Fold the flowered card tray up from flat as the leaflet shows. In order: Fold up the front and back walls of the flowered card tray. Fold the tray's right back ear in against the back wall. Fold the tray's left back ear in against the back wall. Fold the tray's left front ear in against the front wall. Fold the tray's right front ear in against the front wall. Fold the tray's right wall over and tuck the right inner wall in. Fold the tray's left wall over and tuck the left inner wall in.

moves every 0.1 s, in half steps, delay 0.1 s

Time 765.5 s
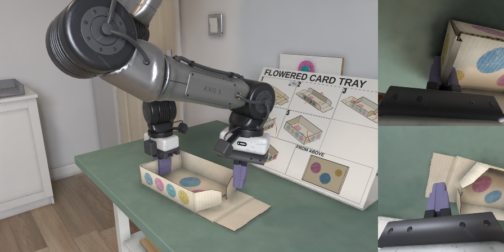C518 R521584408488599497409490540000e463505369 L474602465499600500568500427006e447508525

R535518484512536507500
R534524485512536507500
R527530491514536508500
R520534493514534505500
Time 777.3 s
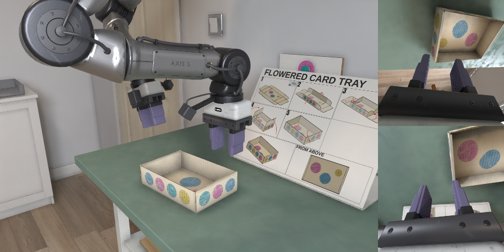C518 R514569421500600500431500573040e445503383 L470569469523594475564466431040e432493551

R500500500
hold
hold
hold
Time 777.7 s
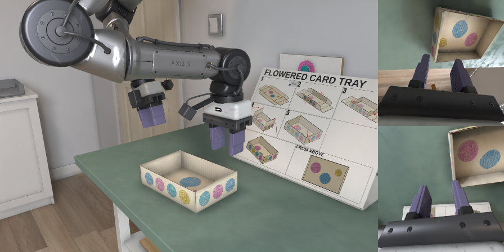C518 R515569421500600500431500573040e445503383 L470569469523594475564466431040e432493551

hold
hold
hold
hold
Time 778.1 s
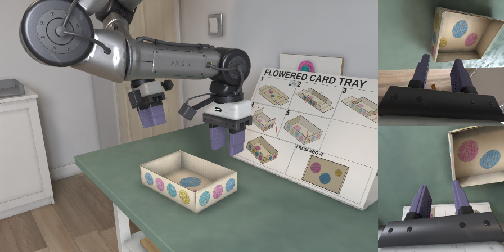C518 R515569421500600500431500573040e445503383 L470569469523594475564466431040e432493551

hold
hold
hold
hold
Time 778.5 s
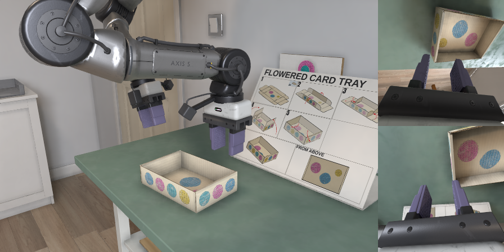C518 R515569421500600500431500573040e445503383 L470569469523594475564466431040e432493551

done
